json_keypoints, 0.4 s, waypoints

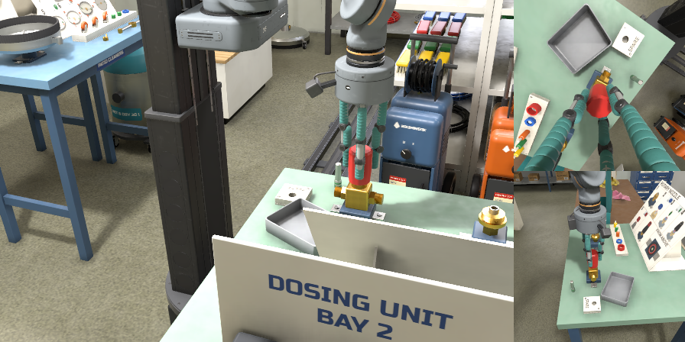R 489 -393 111, 0 0 -100, -94 33 0, 41. Camera 694 -1343 654, -35 80 -50, 93 37 -5
{"arm": {"points": [489.3, -393.4, 231.4, 518.0, -403.2, 111.4, 460.5, -383.3, 111.5]}}

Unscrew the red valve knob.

{"arm": {"points": [488.4, -392.8, 233.2, 515.1, -391.7, 113.4, 463.3, -394.8, 113.1]}}
